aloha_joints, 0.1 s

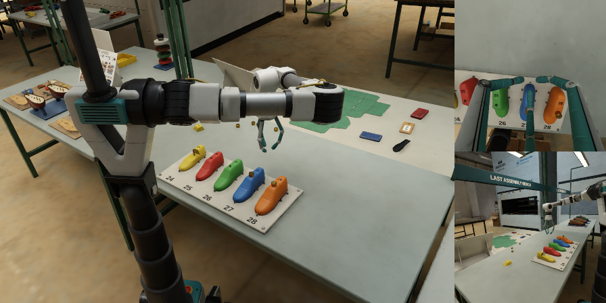R joints 53 83 -64 109 -99 81 -10, 388 -411 138, 0 0 -100, -80 -60 -1, 30, tips 0 -22 199, 18 11 200, -18 10 199. Torso joints 493. Base. Camera -805 -531 954, 80 19 -57, 17 -98 -10
[0.920, 1.448, -1.125, 1.910, -1.721, 1.406, -0.180, 0.17, 0.000, -0.022, 0.199, 0.018, 0.011, 0.200, -0.018, 0.010, 0.199, 0.493, 0.000, 0.000, 0.000]

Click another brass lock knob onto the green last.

[0.926, 1.437, -1.122, 1.919, -1.729, 1.422, -0.163, 0.17, 0.000, -0.022, 0.199, 0.019, 0.011, 0.200, -0.019, 0.010, 0.200, 0.493, 0.028, 0.032, -0.001]
